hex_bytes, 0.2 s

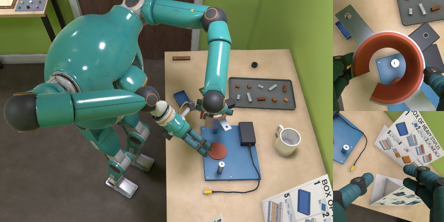R 88 886 447, 66 71 -26, 40 -62 -67, 45, tips 0 -32 146, 12 30 146, -12 30 146. L 168 1065 698, 14 88 46, 95 0 -30, 93, tips 0 56 146, 12 -54 147, -12 -54 147. Base. Camera 1262, -1 84 55, 100 2 0

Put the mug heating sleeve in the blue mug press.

800800800800800800A438008008008008008008008008006E589176B7788018E6604800800800800800800800800800800800800
